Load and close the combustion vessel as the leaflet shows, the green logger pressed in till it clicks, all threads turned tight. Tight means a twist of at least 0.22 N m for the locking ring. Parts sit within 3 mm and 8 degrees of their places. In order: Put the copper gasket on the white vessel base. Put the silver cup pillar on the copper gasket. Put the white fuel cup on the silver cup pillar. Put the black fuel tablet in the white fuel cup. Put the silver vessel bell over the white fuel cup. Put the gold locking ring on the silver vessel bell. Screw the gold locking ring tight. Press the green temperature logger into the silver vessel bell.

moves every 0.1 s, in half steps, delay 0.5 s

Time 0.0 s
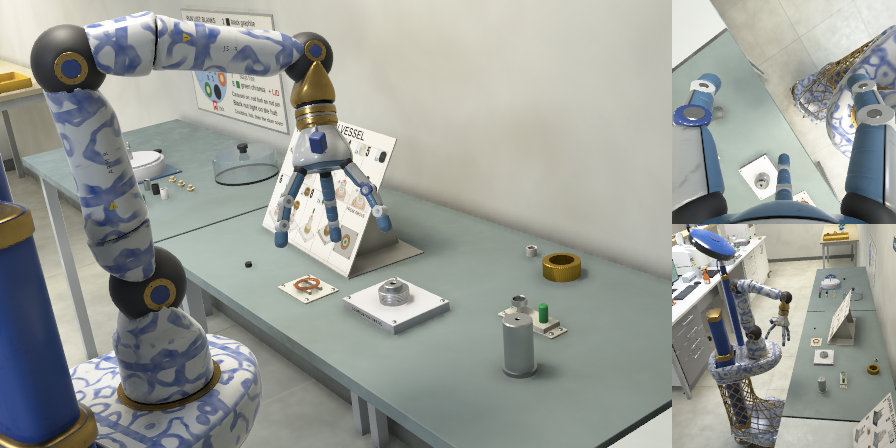C520 R490603526503591459412522543142t500418647i571541647m429541647e413533524

hold
R500494500
R500480500e500482500
R500464500e500464500
R500454500e500456500
R500450500e500458500
R500454500e500460500
R500460500e500460500
R500470500e502460502
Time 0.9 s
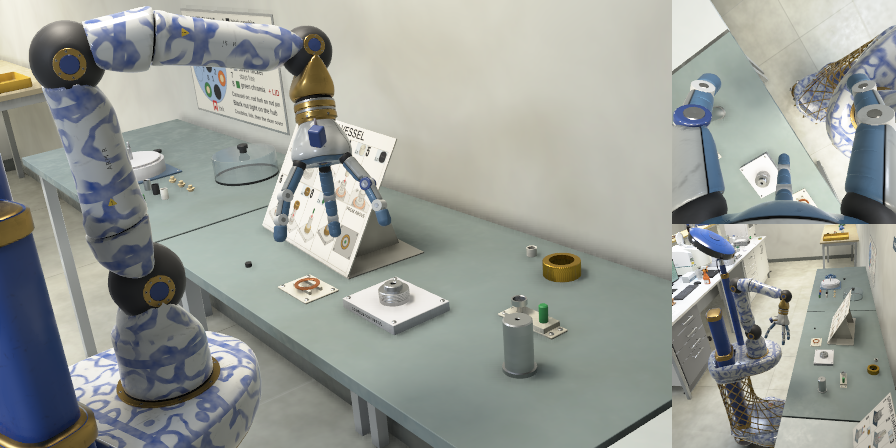C520 R490599526504591460412522543142t500418647i571541647m429541647e412529524

R500486500e502472502
hold
hold
hold
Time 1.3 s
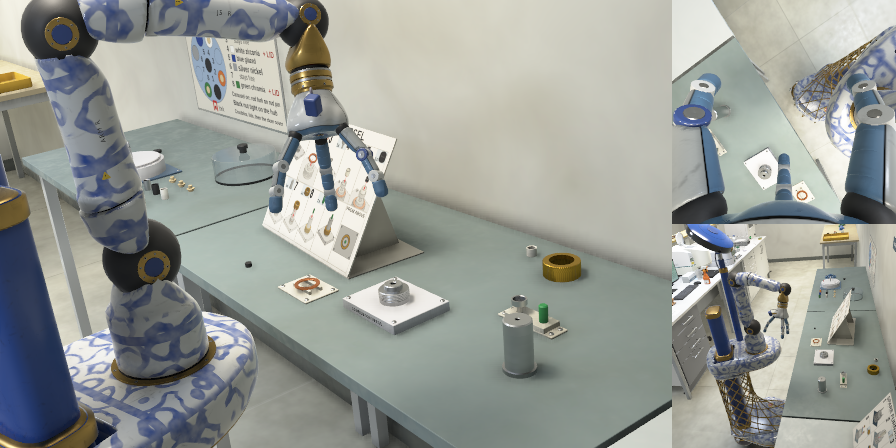C520 R490588526504591460412522543142t500418647i571541647m429541647e412520524

hold
hold
B504497495
B512492487
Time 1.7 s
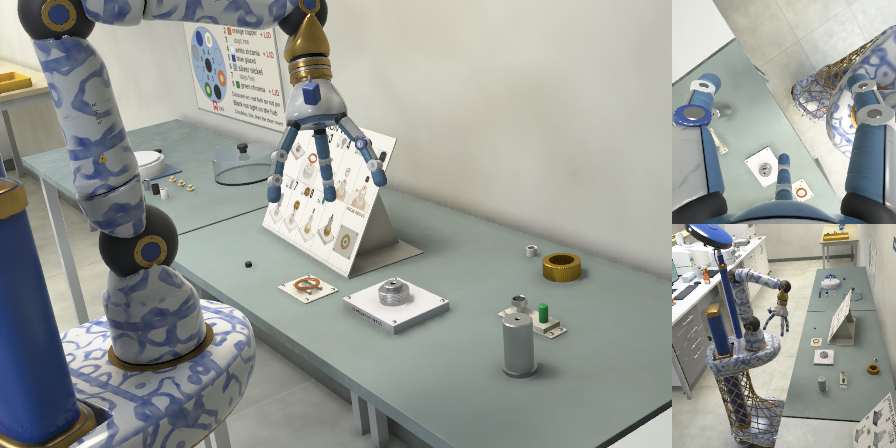C520 R490587526503591459412522543142t500418647i571541647m429541647e413517524

B521486477
B529480468
B535475462
B539472457
B542470454
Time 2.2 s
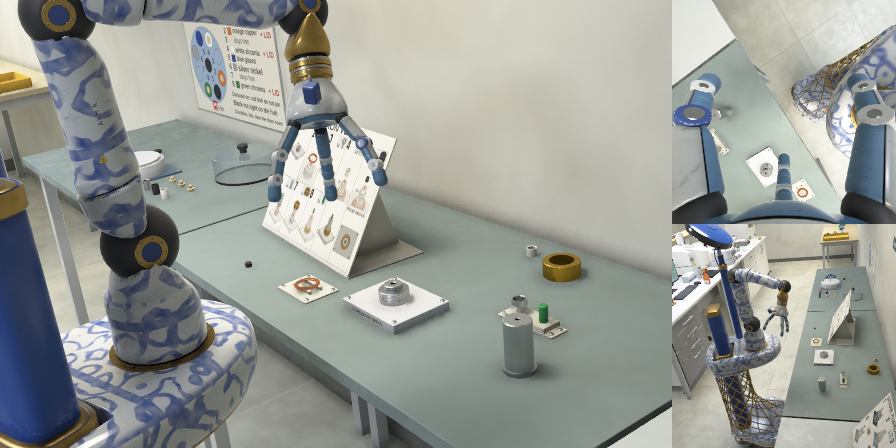C520 R493587526503591459413523544142t500418647i571541647m429541647e415517525

B542470454
B539472457
B534476462
B529480469
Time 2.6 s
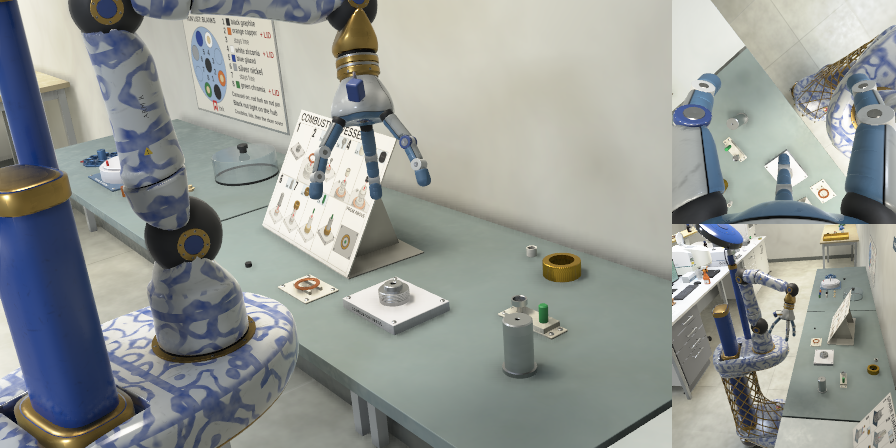C520 R511587521498591459419522554142t500418647i571541647m429541647e434517529

B521486477
B512492487
hold
hold
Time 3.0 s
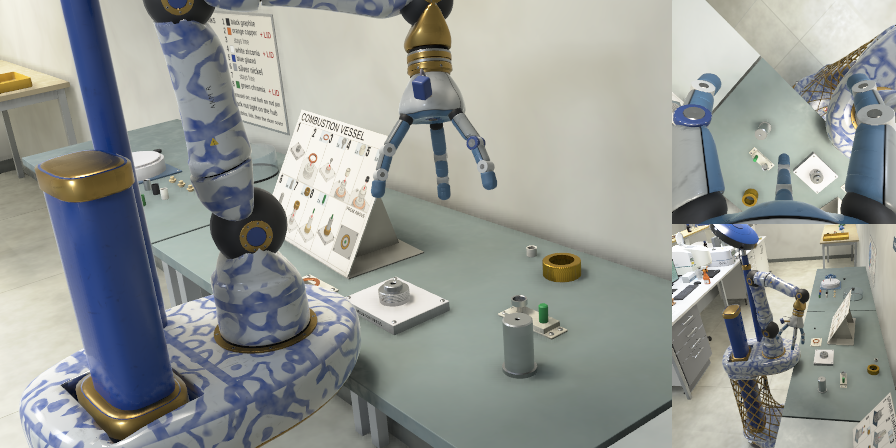C520 R531587513493591460427522564142t500418647i571541647m429541647e455517531

hold
hold
hold
hold
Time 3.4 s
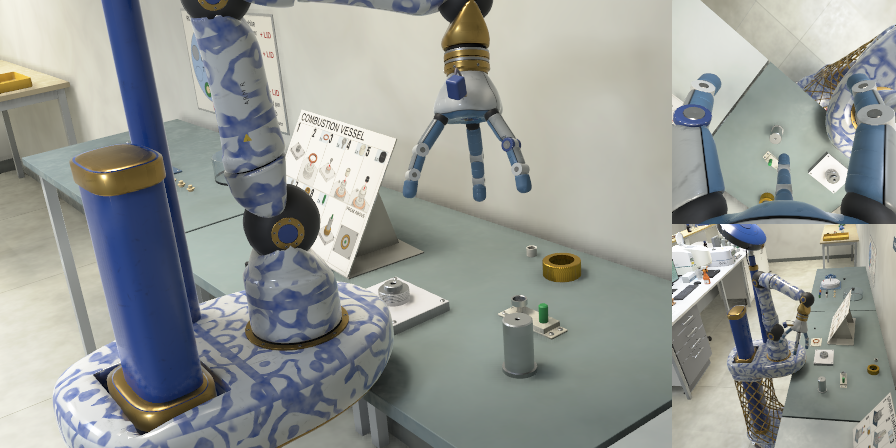C520 R537587510491591460430522567142t500418647i571541647m429541647e463517531

R495502512507500491500t500505500i496498500m504498500
R488504527515498483500t500510500i491495500m509495500
R481504540518498478500t500511500i490494500m510494500
R482504546522498476500t500510500i491495500m509495500
R482506550524496474500t500507500i491495500m509495500
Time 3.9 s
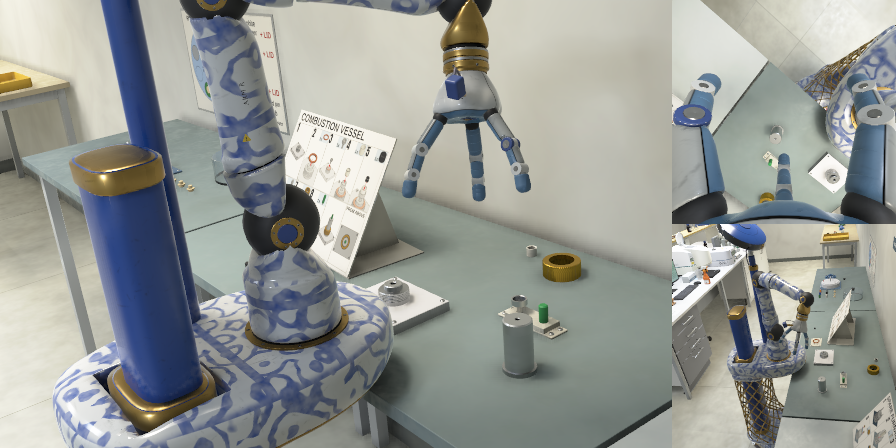C520 R537587510491591460430522567142t500418647i571541647m429541647e462517531

R481506554526496474500t500506500i491495500m509495500
R479508560528498474500t500505500i491495500m509495500
R478510568528498476500t500506500i491495500m509495500
R475510578528498480500t500507500i491494500m509494500
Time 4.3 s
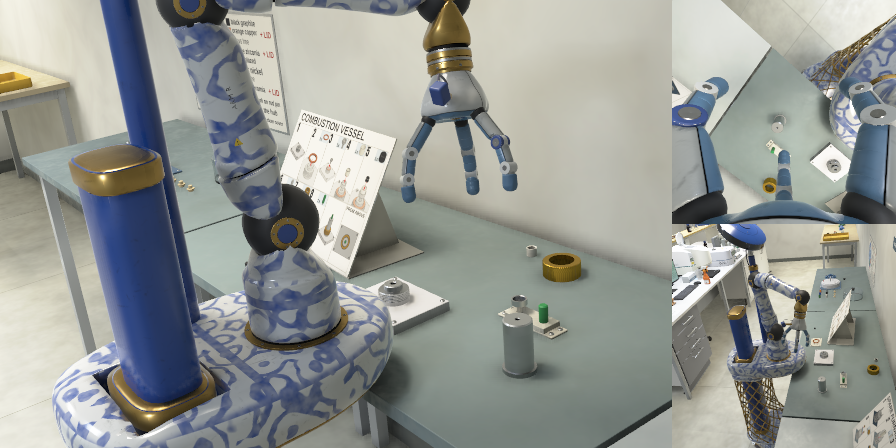C520 R535588517504595470432524569125t500429647i561535647m439535647e450519528

R475512588531498483500t500508500i491494500m509494500e452532478
R476514594529498489500t500508500i490494500m510494500e469522485
R476514598528498496500t500508500i496498500m504498500
R476514600524498500500t500508500i495498500m505498500
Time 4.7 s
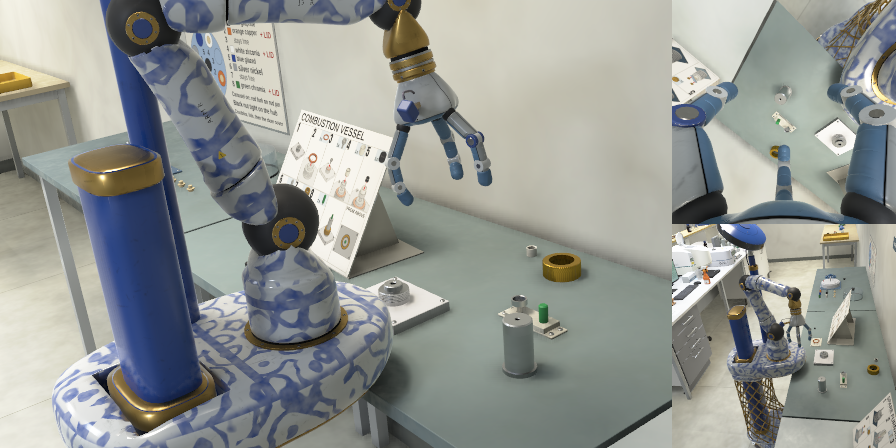C520 R531590530524596489436525572104t500437647i551529647m449529647e434526522

R476516598520498504500t500508500i496498500m504498500
R474520599521498508500t500501499i496498499m504498499
R474522599519498510500t500510498i485491496m515491496e531480507
R472526597517498513500t500505500i499500500m501500500e535476515
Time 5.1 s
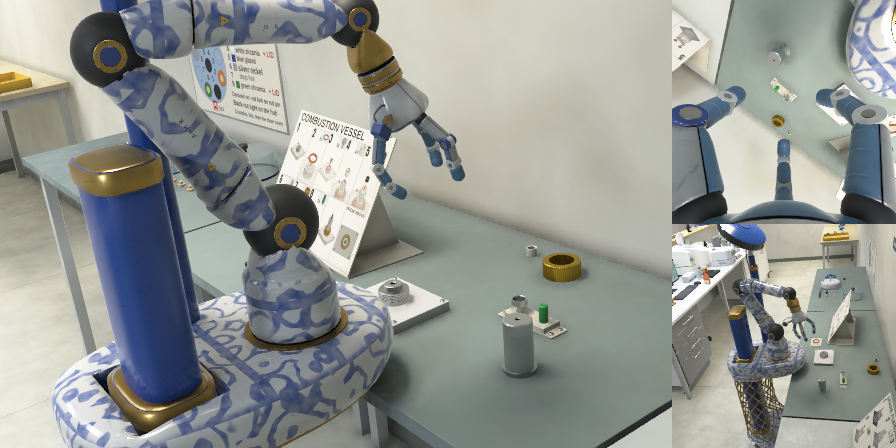C520 R526593551535593508437517576080t500447647i540523647m460523647e427531519

R470530595515498513500t500508500i493496499m507496499e541476515
R468534591513498513500t500500501i507504502m493504502
R465538589511498513500
R461544586511500513500i506503501m494503501
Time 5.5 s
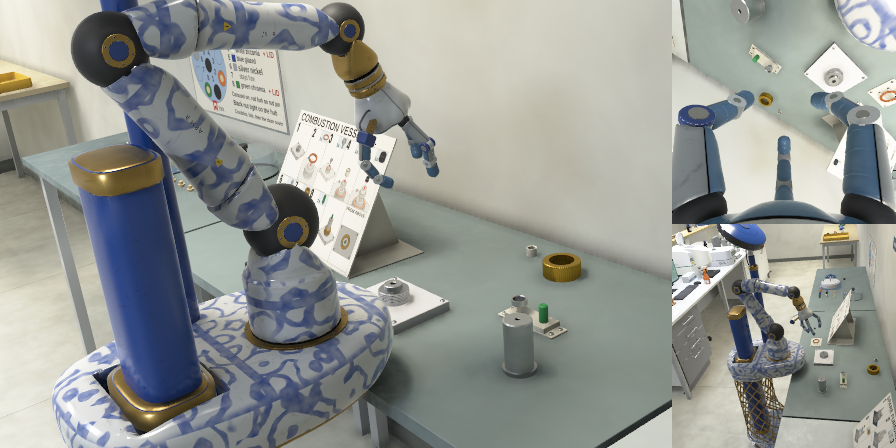C520 R520597573532592522437504577069t500454647i535521647m465520647e431528519

R459552580509500513500
R454558574507500511500
R452562570505500512500
R449566563501500512500
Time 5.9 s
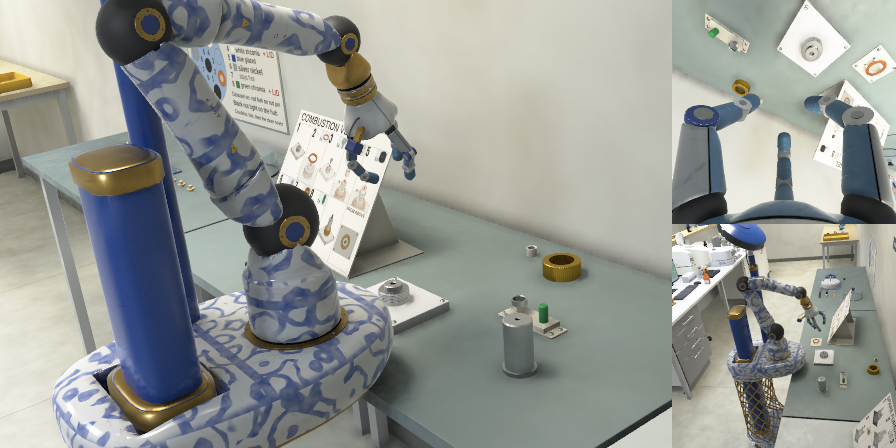C520 R513604593524593530437491577059t500461647i531518646m468518646e441523523

R448570553499500510500
R450570544497500510500
R451564538495500510500
R447564539493500511500
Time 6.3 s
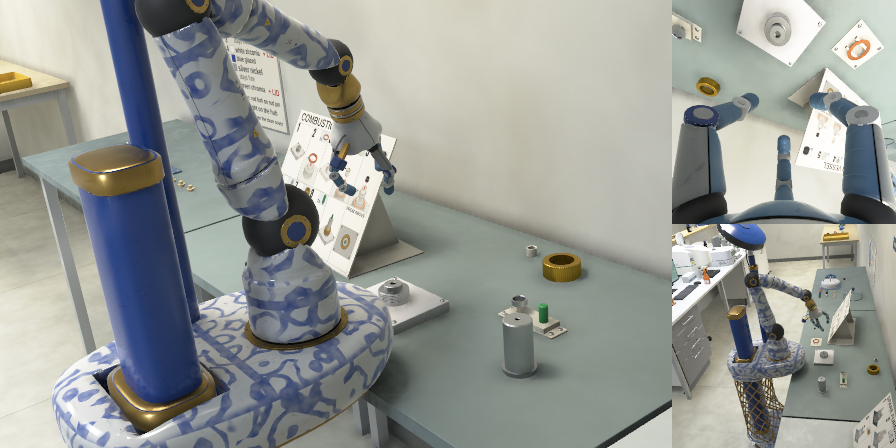C520 R503616610516593534439483577065t500460647i536520647m464520647e454518532

R443572541487502509500
R441580539481502508500
R441582537477502508500
R446574531474504506500
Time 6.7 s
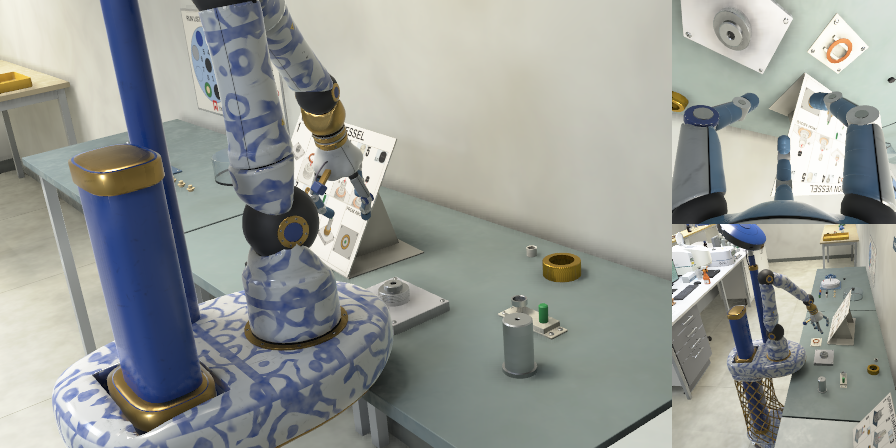C520 R492631620510595531441481578065t500460647i536520647m464520647e474516545

R454566526476502506500
R464550521482502504500
R475532514488502503500
R485516507494500503500
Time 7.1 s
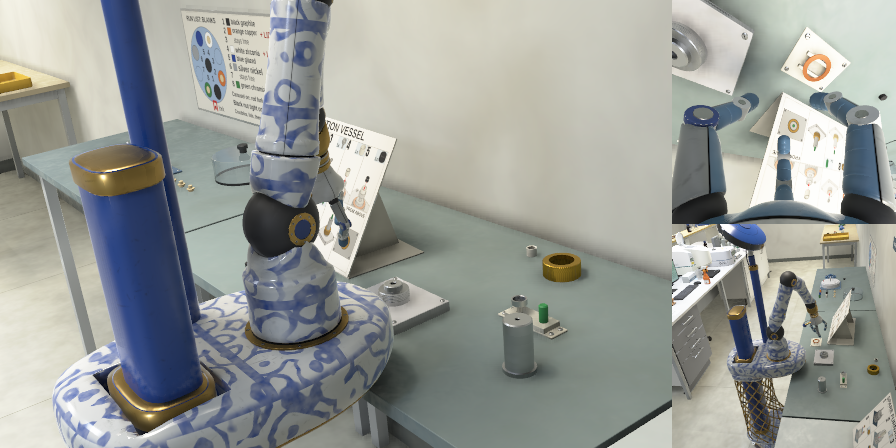C520 R479647629504598519443487581066t500460647i536520647m464520647e493526569

R494506503
R498502500500500500500
R500500500
hold
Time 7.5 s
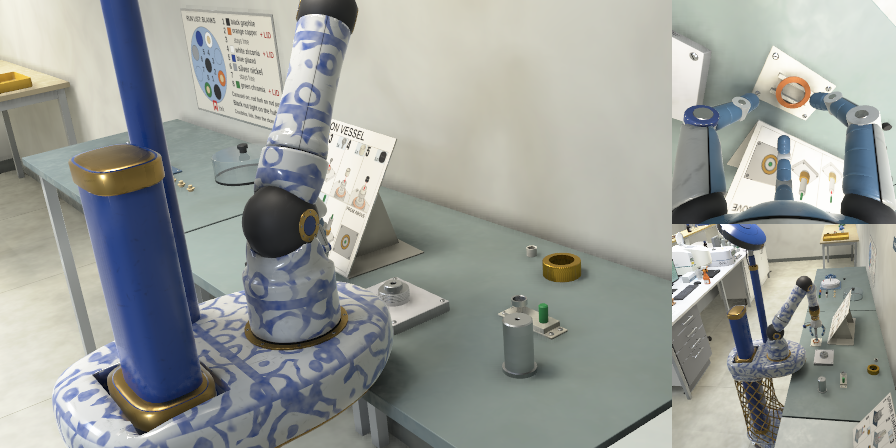C520 R470660634501600502445499583066t500460647i536520647m464520647e497537586

hold
hold
hold
hold
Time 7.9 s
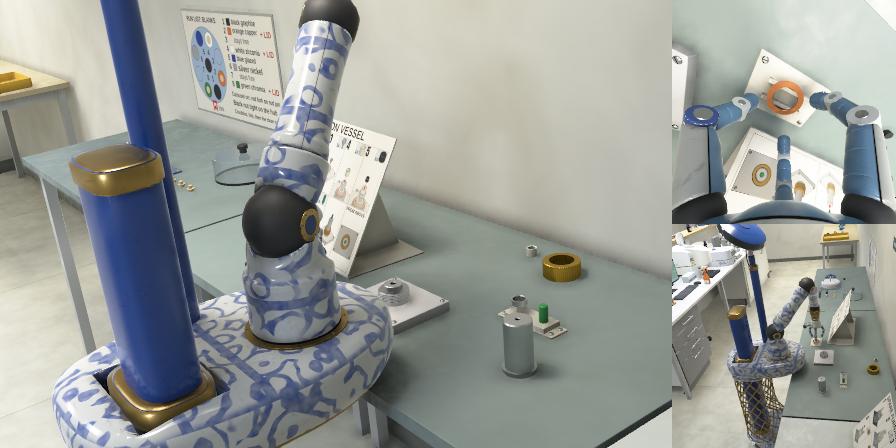C520 R468662634500600500444500583066t500460647i536520647m464520647e497538587

hold
R498514496
R495530492
R496534494
R496530496
R498520498
R500512500t500503500i497498500m503498500
R500506500t500506500i495497500m505497500
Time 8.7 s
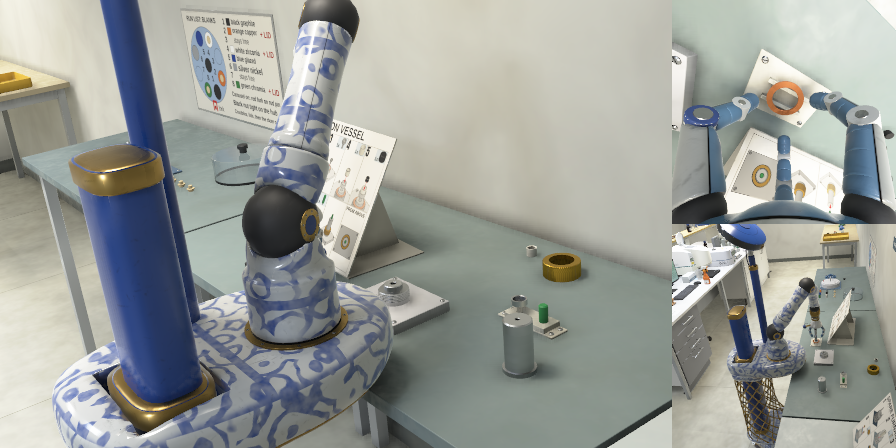C520 R468664634500600500444500583066t500460647i536520647m464520647e496540589

R500502500
Rt500506500i495497500m505497500
R502502500t500506500i495497500m505497500
Rt500506500i495497500m505497500
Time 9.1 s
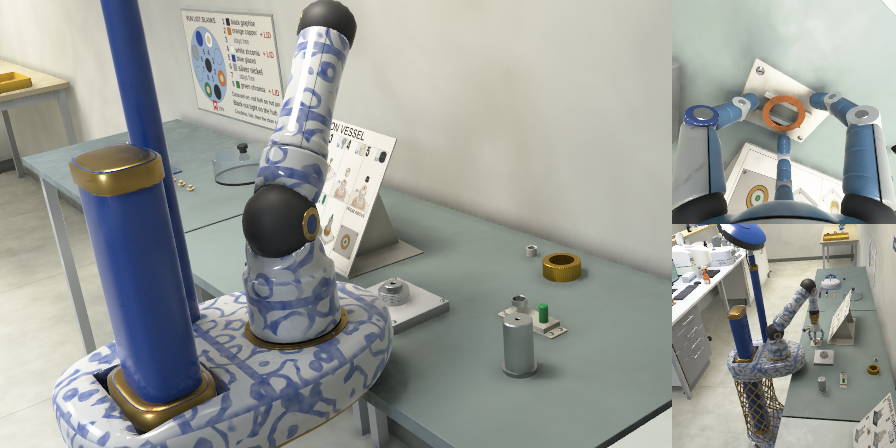C520 R467670633500600500445500583065t500460647i536520647m464520647e495542592

Rt500506500i495497500m505497500
Rt500501500i499500500m502499500
Rt500504498i494497498m506497498
Rt500507497i490494497m510494496
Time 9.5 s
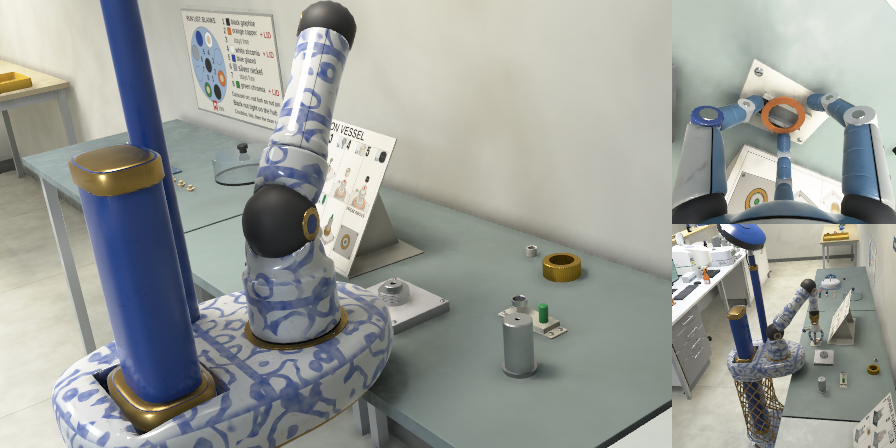C520 R467670633500600500445500583054t500467647i532518647m470517647e495542592

Rt500509497i489494497m511493496
R502498500m510494496
R506484497502500500500
R510468497506498499500i490494497
R522464494516494497500
R536470493524492494500
